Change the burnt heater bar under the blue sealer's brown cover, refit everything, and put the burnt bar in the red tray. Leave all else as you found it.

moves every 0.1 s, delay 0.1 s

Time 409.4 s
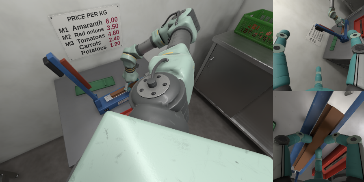C551 R492654389500600501556500417030t500475632i519511632m481511631e545551374 L394561256538507592583541463142t500582647i571459647m429459647e402551138 E427551

Rt500498500i502501500m498501500
hold
hold
hold
hold
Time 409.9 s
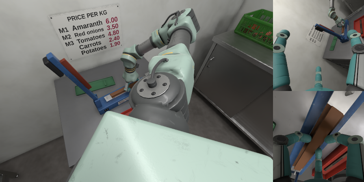C551 R492654389500600501556500417034t500473632i521512632m479512632e544551374 L394561256538507592583541463142t500582647i571459647m429459647e402551138 E427551

R501494498
R501490498
R501482499
R501478499t500501500i501501500m499500500
R501479499m499501501
R501484498i502501500
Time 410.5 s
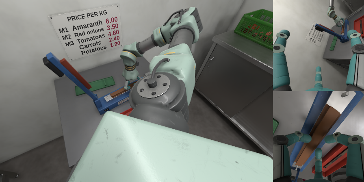C551 R492648389500600501556500417035t500473632i521513632m479512632e548549372 L394561256538507592583541463142t500582647i571459647m429459647e402551138 E427551

R500490499
Rm499500500
R500498499
hold
R501499499500500501500
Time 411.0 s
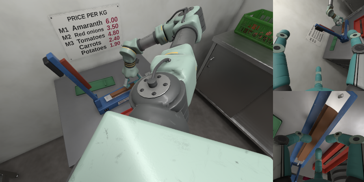C551 R492646389500600501556500417036t500474632i523513632m478513632e549548372 L394562256538507592583541463142t500582647i571459647m429459647e402551138 E427551

hold
R501498499
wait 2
Rt500498502i502501502m498501502
Rt500487511i512506511m488507511
Rt500469515i530517516m470517516
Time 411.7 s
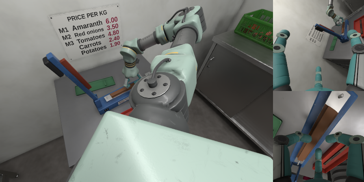C551 R492646389500600500556501417037t500473633i523514633m477513633e549548372 L394561256538507592583541463142t500582647i571459647m429459647e402551138 E427551

Rt500458512i539523512m460523512
Rt500462505i536521504m464521504
Rt500474499m477513498
Rt500486498
Ri504502499
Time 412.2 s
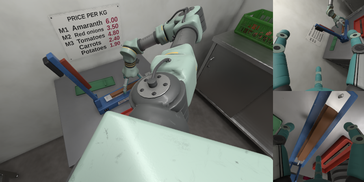C551 R492646389500600500556501417138t500424648i567539648m432539648e549548372 L394561256538507592583541463142t500582647i571459647m429459647e402551138 E427551

hold
R503497500500499500500t500512500i493496500m508496500
R507493502500497501500t500513500i490494500m511494500
R515487508499492506500t500512500i491494500m510494500
R524481514498485513500t500507499i492495499m509495499e535493482
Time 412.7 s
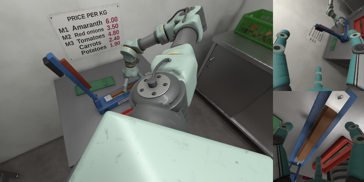C551 R493645389499600500557501418131t500428647i564537647m436537647e550548371 L394562256538507592583541463142t500582647i571459647m429459647e402551138 E427551

R530479518498481520500t500505500i491495500m510494500e544494475
R532480518499479524500t500504500i491495500m510494500
R531483518501478525500t500505500i490495500m511494500
R531484519505476524500t500507500i491495500m511494500
R531486520507473523500t500508500i491495500m509495500
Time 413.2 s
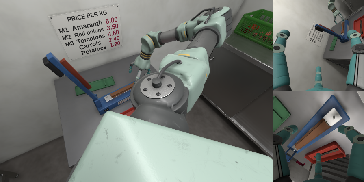C551 R505637398468595493577521439100t500438647i550529647m452527647e570547359 L394561256538507592583541463142t500582647i571459647m429459647e402552138 E427551

R535489522511470519500t500508500i496498500m504497500e519527483
R540494526515465513500t500508500i496498500m503499500e508524492
R544498528519462507500t500508500i496498500e499518500
R543506528521461498500t500498500m504498500
R538516526521462488500t500501500i499499500m500499500
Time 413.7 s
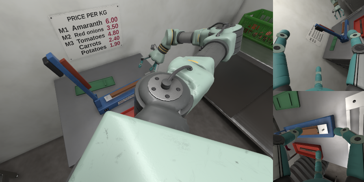C551 R519633408452587490587546483083t500449647i543525647m459524647e575555355 L393561256538507592583541463142t500582647i571459647m429459647e402552138 E427551

R530525521519465479500t500502500i498499500m502498500
R523530516516468474500t500508499i494496499m506497499
R516535510512473474500t500504500i500499500m499501500
R512538507510476475500t500501500
R507533504506482482500
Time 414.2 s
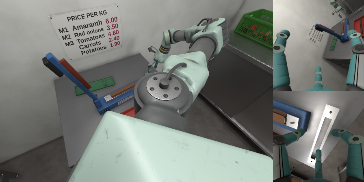C551 R534645418483598495589517541072t500454646i538522647m463521646e565553362 L393561256538507592583541463142t500582647i571459647m429459647e402552138 E427551

R505524502504488490500i501501500
R503512500501494496500e491508505
R502504499e496505502
hold
hold
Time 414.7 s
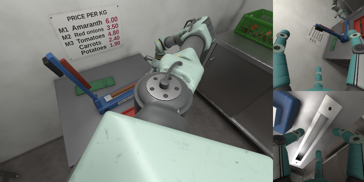C551 R536656419500600499582500558078t500453647i540523647m460524647e558555367 L394561256538507592583541463142t500582647i571459647m429459647e402551138 E427551

hold
R501501498
R503503496
R506506490
R510507485
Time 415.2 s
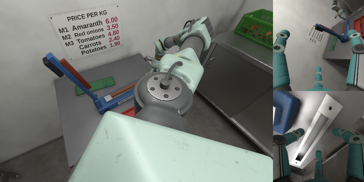C551 R537657419500600499582500558078t500453647i540523647m459524647e558555367 L394562256538507592583541463142t500582647i571459647m429459647e402552138 E427551

R513508480
R515508478
R515508478
R514509479501501500500
R511511484
